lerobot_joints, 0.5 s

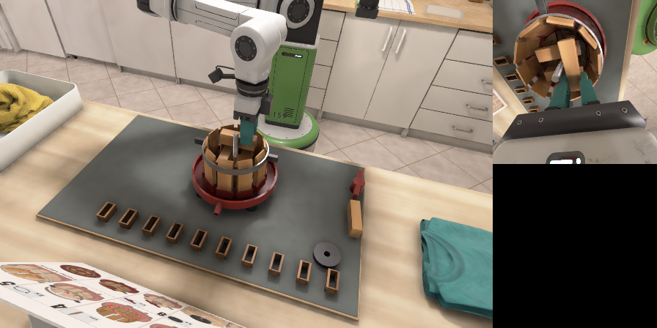R joints 62 97 -86 136 97 -88 -14, 726 -18 158, 0 0 -100, -100 4 0, 23. Torso joints 383. Base. Camera 1292 97 614, -71 -15 -69, -24 97 5
{"j1.pos": 61.8, "j2.pos": 96.7, "j3.pos": -86.3, "j4.pos": 135.8, "j5.pos": 97.1, "j6.pos": -87.6, "j7.pos": -13.5, "grip.pos": 24, "t1.pos": 383.4, "forward.pos": 0.0, "left.pos": 0.0, "turn_left.pos": 0.0}

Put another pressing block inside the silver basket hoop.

{"j1.pos": 61.5, "j2.pos": 96.4, "j3.pos": -86.8, "j4.pos": 135.6, "j5.pos": 96.6, "j6.pos": -87.5, "j7.pos": -13.0, "grip.pos": 0, "t1.pos": 383.4, "forward.pos": 0.1, "left.pos": 0.0, "turn_left.pos": 0.0}
